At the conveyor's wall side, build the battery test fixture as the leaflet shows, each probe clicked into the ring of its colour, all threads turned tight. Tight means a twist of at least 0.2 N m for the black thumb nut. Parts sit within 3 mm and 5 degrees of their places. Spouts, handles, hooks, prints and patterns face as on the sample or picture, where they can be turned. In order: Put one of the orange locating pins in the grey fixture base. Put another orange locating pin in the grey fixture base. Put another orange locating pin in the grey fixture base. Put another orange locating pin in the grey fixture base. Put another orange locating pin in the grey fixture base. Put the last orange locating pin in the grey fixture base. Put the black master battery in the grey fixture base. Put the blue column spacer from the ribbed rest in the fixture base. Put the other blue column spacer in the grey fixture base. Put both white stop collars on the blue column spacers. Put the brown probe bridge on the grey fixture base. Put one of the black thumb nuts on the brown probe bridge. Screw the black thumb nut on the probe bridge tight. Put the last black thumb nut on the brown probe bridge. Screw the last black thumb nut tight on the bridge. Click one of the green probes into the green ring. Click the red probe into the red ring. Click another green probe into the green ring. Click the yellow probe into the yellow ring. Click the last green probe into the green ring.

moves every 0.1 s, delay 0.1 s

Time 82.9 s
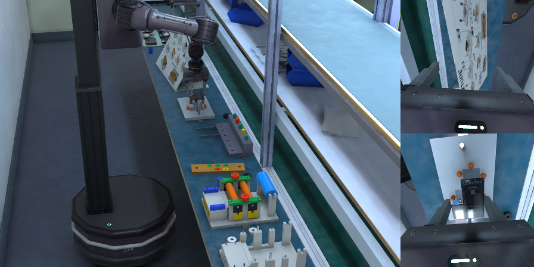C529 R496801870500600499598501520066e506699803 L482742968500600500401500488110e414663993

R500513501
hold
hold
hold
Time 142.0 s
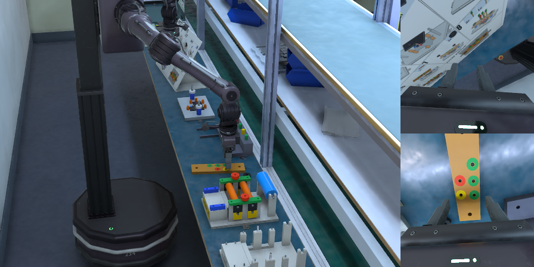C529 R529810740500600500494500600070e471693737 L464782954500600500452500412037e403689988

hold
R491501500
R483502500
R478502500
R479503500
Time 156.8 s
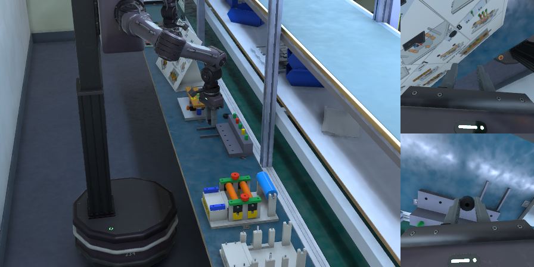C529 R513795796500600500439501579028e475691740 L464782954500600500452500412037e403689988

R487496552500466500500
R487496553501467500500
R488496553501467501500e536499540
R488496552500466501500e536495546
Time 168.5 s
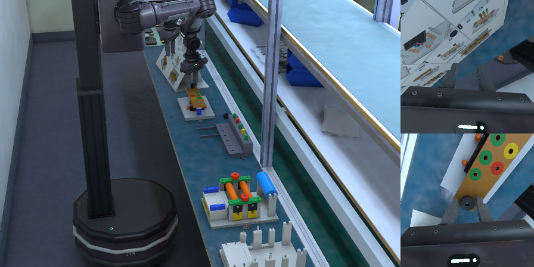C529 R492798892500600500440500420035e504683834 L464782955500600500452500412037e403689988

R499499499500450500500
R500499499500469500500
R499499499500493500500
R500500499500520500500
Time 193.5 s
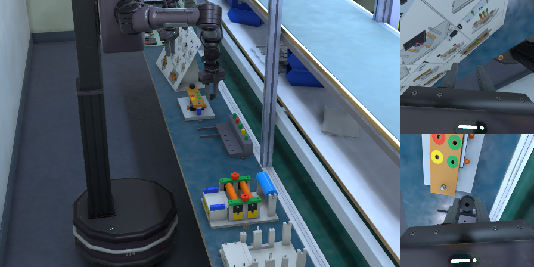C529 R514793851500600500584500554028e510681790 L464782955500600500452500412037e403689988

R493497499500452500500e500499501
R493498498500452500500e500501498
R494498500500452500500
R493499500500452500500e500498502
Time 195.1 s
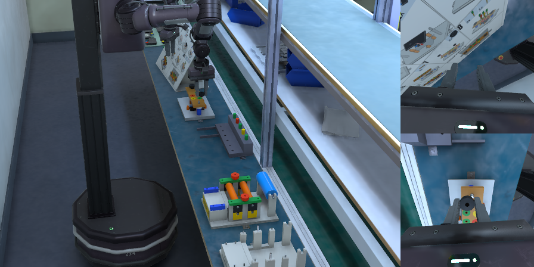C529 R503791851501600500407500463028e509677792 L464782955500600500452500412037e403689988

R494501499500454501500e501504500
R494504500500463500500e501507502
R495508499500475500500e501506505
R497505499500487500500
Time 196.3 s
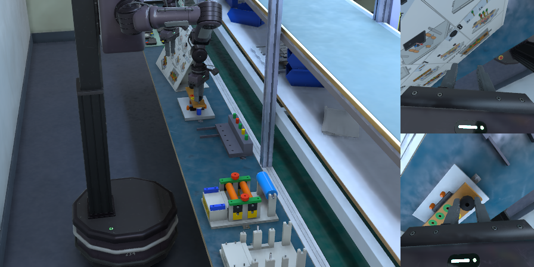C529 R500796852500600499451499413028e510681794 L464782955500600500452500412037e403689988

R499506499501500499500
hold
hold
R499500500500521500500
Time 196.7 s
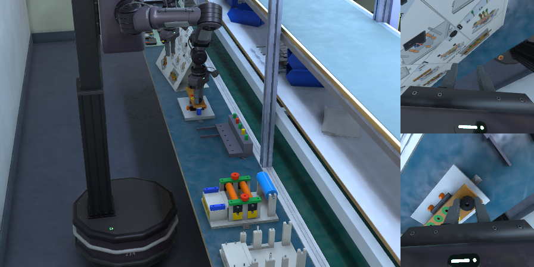C529 R500798852500600500452500413028e510682795 L464782955500600500452500412037e403689988

R499500500500543500500
R499500500501551500500
R499500500501551500500
R499500500500551500500
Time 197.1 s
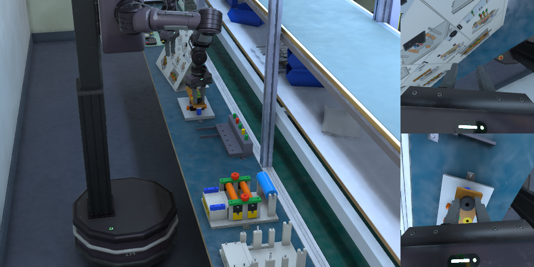C529 R500798852500600500410500456028e510686792 L464782954500600500452500412037e403689988

R499500500500551500500
R499500500500551499500e499511495
R500500500500551500500
R500500500500551500500
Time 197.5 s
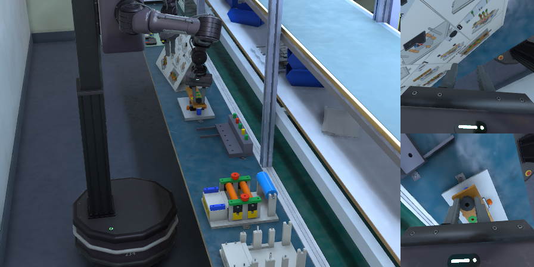C529 R500798852500600500405500531028e509692788 L464782954500600500452500412037e403689988

R500500500500551499500
R500500500500551499500
R500500500500551500500e498509497
R500500500500551500500
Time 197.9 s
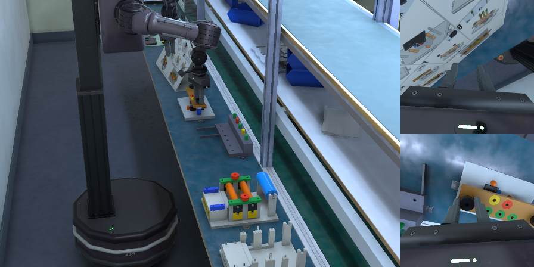C529 R501798852500600500453500588028e508698785 L464782954500600500452500412037e403689988

R500500500500551499500
R500500500500551500500
R500500499500551500500
R500500499500551500500e501498502
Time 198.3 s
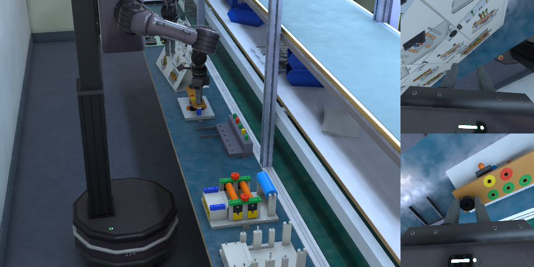C529 R501798851500600500528500596028e507702783 L464782954500600500452500412037e403689988

R500500499500551500500
R500500499500550500500
R500500499500551500500e500500502
R500500499500551500500e501497503
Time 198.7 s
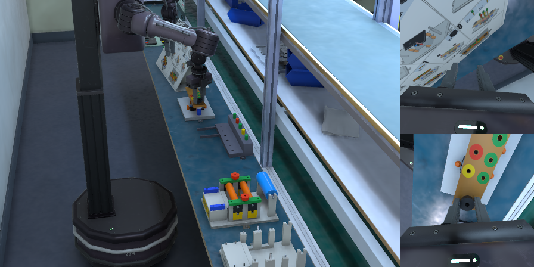C529 R500798851500600500587500549028e506704783 L464782955500600500452500412037e403689988

R500500499500551500500e500500501
R499500499500551500500e501498502
R499500499500551500500
R499500499500551500500e501499501
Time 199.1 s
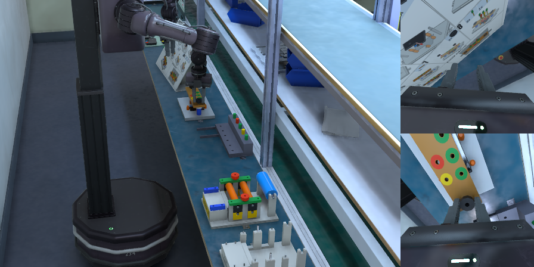C529 R500798851500600500597500474028e507703783 L464782955500600500452500412037e403689988

R499500499500551500510e501498502
R499500499500550500507
R499500499500547500500e498507498
R499499499500530500500
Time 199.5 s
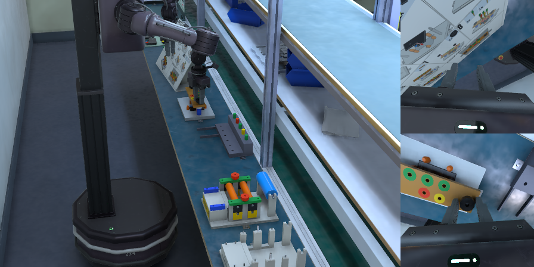C529 R500799851500600500552500415038e506704783 L464782955500600500452500412037e403689988

R499499499500507500500
R499500499500480500500
R499500499500459500500
R499499499500450500500e504488504
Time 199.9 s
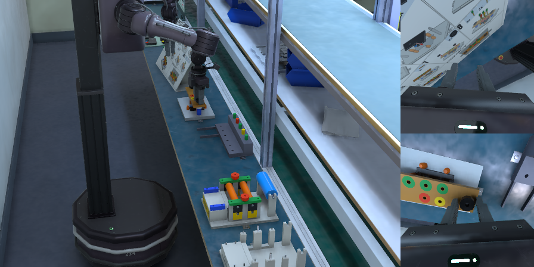C529 R500799851500600500556500417035e506704783 L464782955500600500452500412037e403689988

R499499500500448500500
R500499500500448500500
R500499499500449500500e503489505
R500500498500449500500
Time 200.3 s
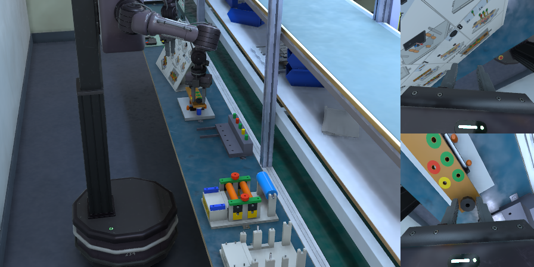C529 R500798852500600500598500481035e508700785 L464782955500600500452500412037e403689988

R499500499500449500500
R499499499500449500500e503487507
R500499500500449500500
R500499499500449500500
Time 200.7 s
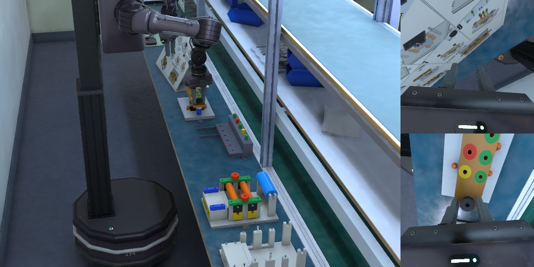C529 R500798851500600500583500555035e509694787 L464782955500600500452500412037e403689988

R499500499500449500500e502488508
R499500499501449500500
R499499499500449500500
R499499499500449500500e502486511
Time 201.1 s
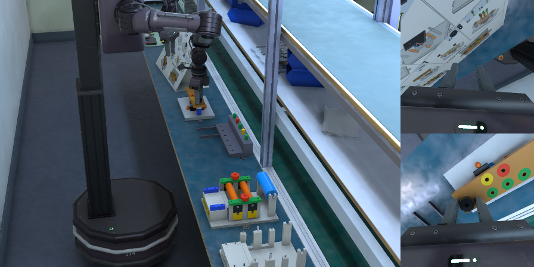C529 R500799851500600500521500598035e510689790 L464782955500600500452500412037e403690988

R499499499500449500500
R500499499500449500500e500497501
R499500499500449500500 Le500504500
R500499499500449500500e500502498
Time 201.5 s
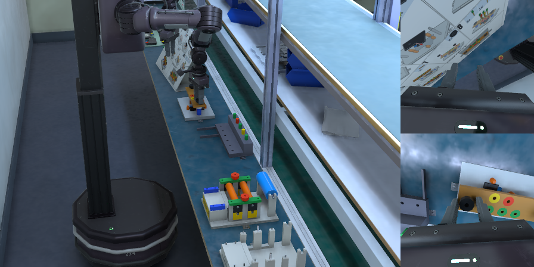C529 R500799852500600500446500584035e510685793 L464782955500600500452499412037e403689988

R500499499500449500500
R499501498500449500500e500503498
R500499499501449500500
R499500499500449500500e500501498
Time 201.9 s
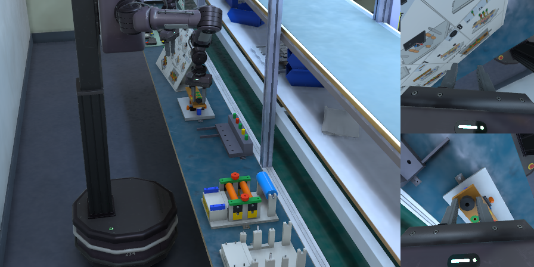C529 R500798852500600500402500522035e510685793 L464782955500600500452500412037e403689988

R499499499500449500500
R499500499500449500500e500502499
R500499500500449500500
R499500499500449500500e500503499
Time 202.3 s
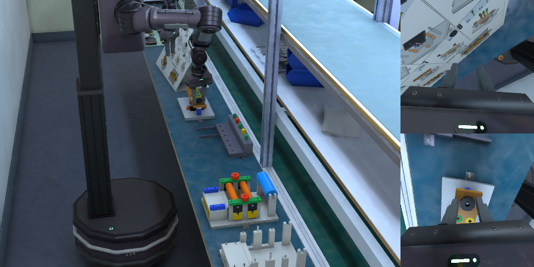C529 R500799852500600500415500447035e510684793 L464782955500600500452500412037e403689988

R499499499500449500490
R499500498500449500500
R500499499500452500500
R499500499500471500500
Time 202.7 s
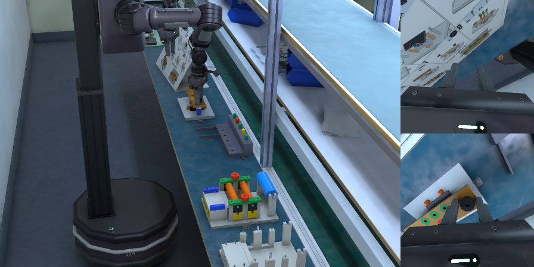C529 R500799851500600500476500403035e510683794 L464782955500600500452500412037e403690988

R499500499500490500500
hold
hold
R499500499500500500496
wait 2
R499500500501522500500
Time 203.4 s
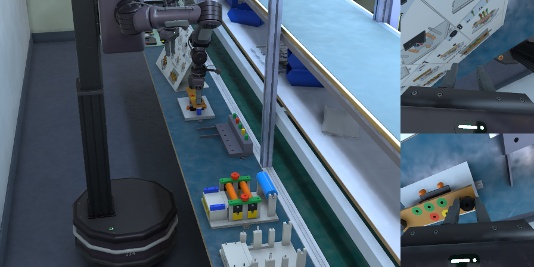C529 R500798851500600500493500400028e510681796 L464782955500600500452500412037e403690988

R499500500501544500500
R499500500500551500500
R499500500500551500500
R499500499501551500500
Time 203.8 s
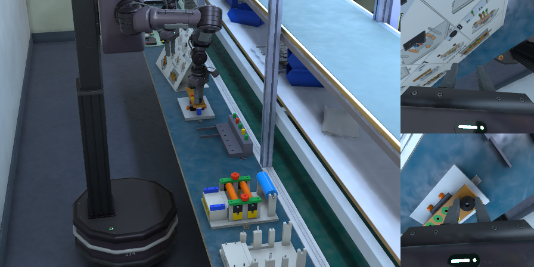C529 R500798851500600500445500417028e510685793 L464782954500600500452500412037e403690988

R499500499501551500500
R499500499500551500500
R499500500500551500500
R499499500500551499500
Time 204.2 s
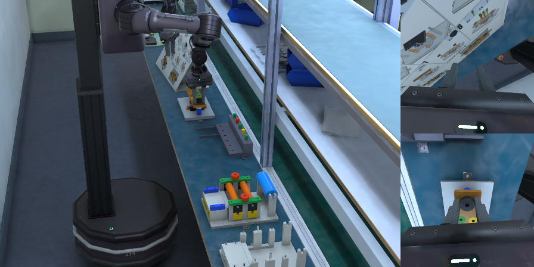C529 R500799851500600500402500479028e509691789 L464782955500600500452500412037e403690988

R499499500500551499500e498511497
R499499500500551500500
R499499499500551500500
R499499499500551499500
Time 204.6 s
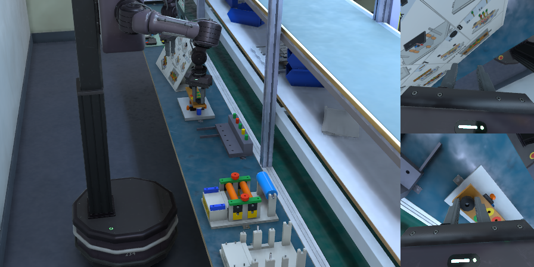C529 R500799851500600500416500554028e508697786 L464782955500600500452500412037e403689988

R499499499500551500500e498508497
R499499500500551500500
R499499500500551499500
R499499500500551500500e498508498
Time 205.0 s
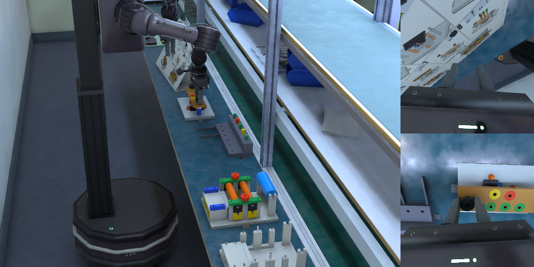C529 R500799851500600500477500597028e507701784 L464782955500600500452500412037e403689988

R499499500500551500500e501499502
R499499500500551500500
R499499500500551500500e501498501
R499499499500551500500e501497502
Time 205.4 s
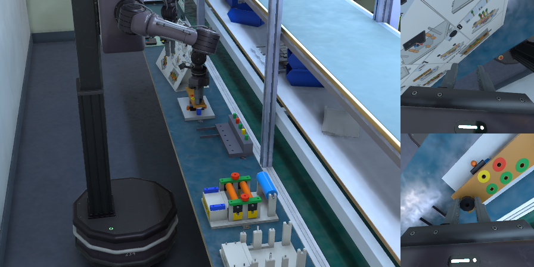C529 R500799851500600500552500585028e507703783 L464782955500600500452500412037e403689988

R499499500500551500500
R499499500500551500500e500501501
R499499500500551500500e501498502
R499499500500551500500e500501500
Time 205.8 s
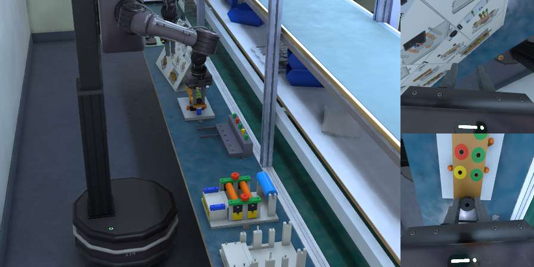C529 R500799851500600500597500524028e507703783 L464782954500600500452500412037e403689988

R499499500500551500500e501499501
R499499500500551500500e501499501
R499499500500551500500
R499499500500551500500e498507497
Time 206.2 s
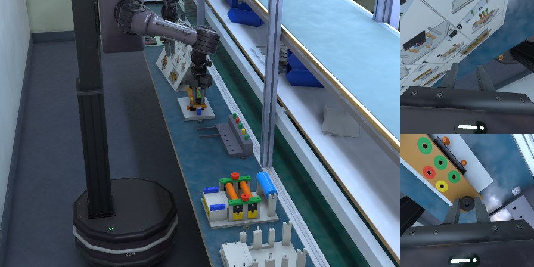C529 R500799851500600500586500449028e507703783 L464782955500600500452500412037e403689988

R499499500500548500500
R499499500500530500500
hold
hold
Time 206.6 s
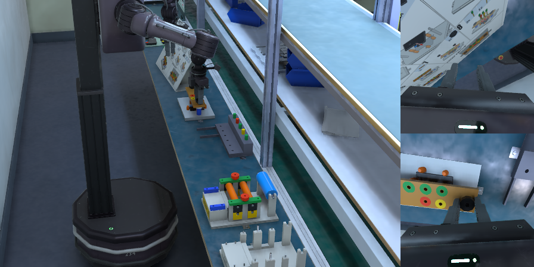C529 R500799851500600500539500408028e506706782 L464782954500600500452500412037e403689988

R500499499500500500500
R500499499500500500510
R500499499500500500507
hold
hold
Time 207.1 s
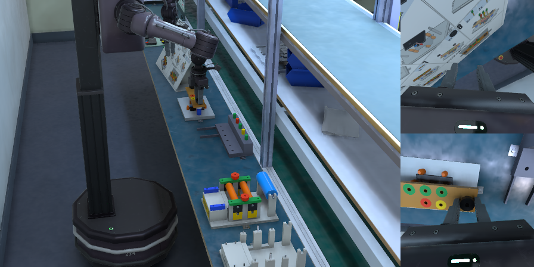C529 R500799851500600500537500407028e505706782 L464782955500600500452500412037e403689988

R499499499
hold
R499499499500496500500
R499499499500477500500
